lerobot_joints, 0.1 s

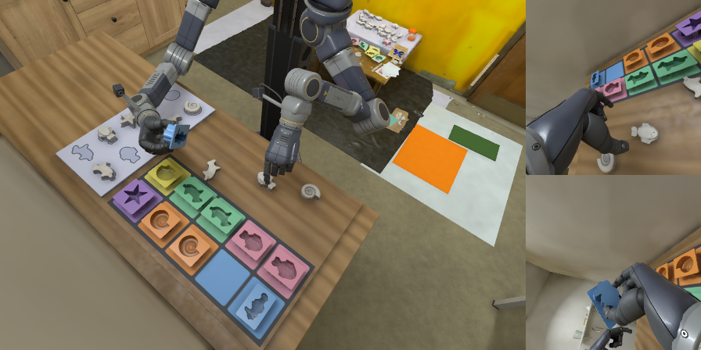R joints 4 42 -36 59 131 -44 14, 584 118 242, -27 86 44, 92 37 -15, 22, tips 13 21 124, 15 71 125, 7 45 63, -10 43 56, -22 42 51. L joints -103 -56 110 121 39 -95 40, 436 327 135, 0 0 -100, -95 -30 0, 50, tips 15 -2 125, 15 -91 126, 7 -43 74, -10 -40 66, -22 -39 60. Torso joints 591. Base. Camera 820 542 783, -45 -29 -84, -62 78 6
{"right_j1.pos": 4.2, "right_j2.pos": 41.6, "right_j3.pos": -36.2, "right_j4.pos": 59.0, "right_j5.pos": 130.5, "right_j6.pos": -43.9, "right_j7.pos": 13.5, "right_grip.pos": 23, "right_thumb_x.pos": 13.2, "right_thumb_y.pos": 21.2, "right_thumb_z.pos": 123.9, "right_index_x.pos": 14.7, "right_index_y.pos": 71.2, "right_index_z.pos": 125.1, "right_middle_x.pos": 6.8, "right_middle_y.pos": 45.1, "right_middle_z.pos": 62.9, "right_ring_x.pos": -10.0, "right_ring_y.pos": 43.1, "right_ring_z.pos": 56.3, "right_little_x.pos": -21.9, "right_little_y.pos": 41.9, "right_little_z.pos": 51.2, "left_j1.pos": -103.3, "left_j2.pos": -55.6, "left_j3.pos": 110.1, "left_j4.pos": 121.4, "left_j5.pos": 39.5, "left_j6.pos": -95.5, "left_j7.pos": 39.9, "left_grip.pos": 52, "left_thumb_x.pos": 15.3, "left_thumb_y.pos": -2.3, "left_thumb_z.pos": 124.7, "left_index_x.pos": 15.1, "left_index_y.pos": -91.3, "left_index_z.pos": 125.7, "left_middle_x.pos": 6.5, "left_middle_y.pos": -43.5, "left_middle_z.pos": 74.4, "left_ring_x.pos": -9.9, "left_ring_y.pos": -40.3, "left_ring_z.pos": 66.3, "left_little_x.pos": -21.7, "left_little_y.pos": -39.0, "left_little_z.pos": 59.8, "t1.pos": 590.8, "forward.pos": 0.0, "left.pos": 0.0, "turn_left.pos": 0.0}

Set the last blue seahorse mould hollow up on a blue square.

{"right_j1.pos": 3.2, "right_j2.pos": 41.1, "right_j3.pos": -34.9, "right_j4.pos": 58.6, "right_j5.pos": 132.0, "right_j6.pos": -43.3, "right_j7.pos": 13.1, "right_grip.pos": 7, "right_thumb_x.pos": 15.3, "right_thumb_y.pos": 36.2, "right_thumb_z.pos": 120.9, "right_index_x.pos": 16.6, "right_index_y.pos": 57.1, "right_index_z.pos": 122.1, "right_middle_x.pos": 6.8, "right_middle_y.pos": 44.6, "right_middle_z.pos": 62.9, "right_ring_x.pos": -10.2, "right_ring_y.pos": 42.9, "right_ring_z.pos": 55.9, "right_little_x.pos": -21.6, "right_little_y.pos": 41.9, "right_little_z.pos": 51.3, "left_j1.pos": -103.3, "left_j2.pos": -55.6, "left_j3.pos": 110.1, "left_j4.pos": 121.4, "left_j5.pos": 39.5, "left_j6.pos": -95.5, "left_j7.pos": 40.0, "left_grip.pos": 52, "left_thumb_x.pos": 15.2, "left_thumb_y.pos": -1.7, "left_thumb_z.pos": 124.7, "left_index_x.pos": 15.1, "left_index_y.pos": -91.5, "left_index_z.pos": 125.7, "left_middle_x.pos": 6.5, "left_middle_y.pos": -44.1, "left_middle_z.pos": 74.4, "left_ring_x.pos": -10.0, "left_ring_y.pos": -40.6, "left_ring_z.pos": 66.2, "left_little_x.pos": -21.5, "left_little_y.pos": -39.0, "left_little_z.pos": 59.9, "t1.pos": 590.8, "forward.pos": 0.0, "left.pos": 0.1, "turn_left.pos": 0.0}
